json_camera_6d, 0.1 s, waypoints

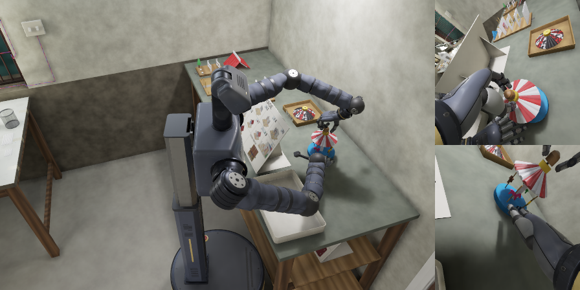R 495 138 1709, 6 70 71, 54 -62 57, 30, tips 55 104 74, 27 144 97, 4 154 102, -18 145 97, -40 123 85. L 545 -80 1699, 3 73 68, 78 41 -47, 33, tips 15 -23 124, 24 -71 125, 6 -70 125, -10 -40 66, -21 -39 59. Base. Camera 1273, -3 -74 -68
{"right": {"position": [0.495, 0.138, 1.709], "rotation": [-0.841, -0.347, 0.416, 0.538, -0.620, 0.571], "gripper": 0.030, "thumb": [0.055, 0.104, 0.074], "index": [0.027, 0.144, 0.097], "middle": [0.004, 0.154, 0.102], "ring": [-0.018, 0.145, 0.097], "little": [-0.040, 0.123, 0.085]}, "left": {"position": [0.545, -0.080, 1.699], "rotation": [0.622, -0.546, 0.562, 0.783, 0.408, -0.470], "gripper": 0.033, "thumb": [0.015, -0.023, 0.124], "index": [0.024, -0.071, 0.125], "middle": [0.006, -0.070, 0.125], "ring": [-0.010, -0.040, 0.066], "little": [-0.021, -0.039, 0.059]}, "base": [0.000, 0.000, 0.000]}

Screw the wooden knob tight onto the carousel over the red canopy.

{"right": {"position": [0.494, 0.146, 1.712], "rotation": [-0.836, -0.351, 0.421, 0.547, -0.577, 0.606], "gripper": 0.015, "thumb": [0.055, 0.104, 0.074], "index": [0.027, 0.143, 0.097], "middle": [0.005, 0.139, 0.116], "ring": [-0.018, 0.144, 0.098], "little": [-0.040, 0.123, 0.085]}, "left": {"position": [0.545, -0.080, 1.701], "rotation": [0.626, -0.543, 0.560, 0.779, 0.410, -0.474], "gripper": 0.033, "thumb": [0.015, -0.024, 0.124], "index": [0.024, -0.071, 0.125], "middle": [0.006, -0.070, 0.125], "ring": [-0.010, -0.040, 0.065], "little": [-0.021, -0.039, 0.059]}, "base": [0.000, 0.000, -0.001]}
